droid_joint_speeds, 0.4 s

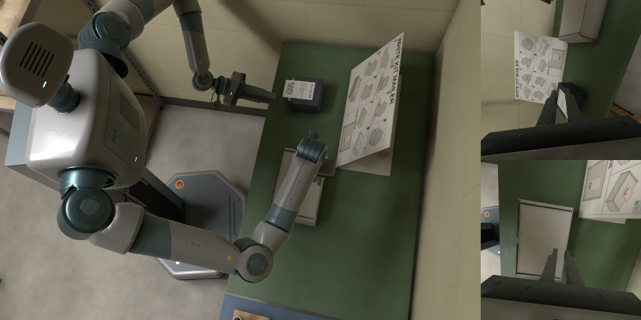R joints 52 16 -67 87 51 -96 -14, 605 -48 143, 3 -1 -100, 96 -27 3, 18. L joints 36 61 -104 124 -46 -66 35, 477 279 144, 89 -15 -44, -46 -18 -87, 20. Torso joints 911. Camera 573 -472 1483, -15 36 -92, 98 -3 -17

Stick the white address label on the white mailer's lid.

[0.00, 0.00, 0.00, 0.00, 0.00, 0.00, 0.00, 0.86, -0.06, 0.19, -0.09, -0.54, -0.89, 0.26, 0.43, 0.85, 0.002]
